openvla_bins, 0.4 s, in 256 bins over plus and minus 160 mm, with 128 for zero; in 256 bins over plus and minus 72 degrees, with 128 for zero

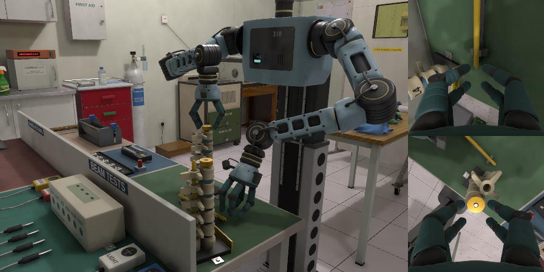R 12 -39 1086, 0 96 26, -99 -4 15, 38, tips 19 -26 131, 19 27 131, -19 27 131, -19 -27 131. L 77 205 910, -37 93 -9, 65 32 69, 19, tips 19 18 131, 19 -17 131, -19 -17 131, -19 17 131. Base. Camera 484, 0 -96 -26

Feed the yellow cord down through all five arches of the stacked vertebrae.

117 130 123 128 42 105 85 128 128 128 128 128 128 128 128 128 128 128 128 126 134 127 128 128 128 44 128 128 128 128 128 128 128 128 128 128 128 128 128 128 128
